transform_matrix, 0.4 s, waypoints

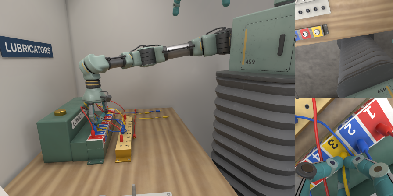R 619 -345 122, 1 0 -100, 100 -1 1, 2, tips 0 -9 147, 8 4 147, -9 4 147. L 379 -21 520, 0 0 -100, 0 -100 0, 142, tips 0 82 147, 71 -41 147, -71 -41 147. Base. Camera 688 376 384, -39 -89 -23, -91 40 -3
right matrix: 0.006 1.000 0.010 0.619 1.000 -0.006 0.004 -0.345 0.004 0.009 -1.000 0.122; gripper: 0.002; thumb: 0.000 -0.009 0.147; index: 0.008 0.004 0.147; middle: -0.009 0.004 0.147
left matrix: 1.000 0.001 -0.001 0.379 0.001 -1.000 -0.001 -0.021 -0.001 0.001 -1.000 0.520; gripper: 0.142; thumb: 0.000 0.082 0.147; index: 0.071 -0.041 0.147; middle: -0.071 -0.041 0.147
base: 0.000 0.000 0.000

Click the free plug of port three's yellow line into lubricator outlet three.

right matrix: 0.005 1.000 -0.008 0.618 1.000 -0.005 -0.003 -0.346 -0.003 -0.008 -1.000 0.118; gripper: 0.000; thumb: 0.000 -0.003 0.144; index: -0.002 0.000 0.143; middle: 0.000 0.000 0.143
left matrix: 1.000 0.001 -0.002 0.383 0.001 -1.000 0.000 -0.022 -0.002 0.000 -1.000 0.518
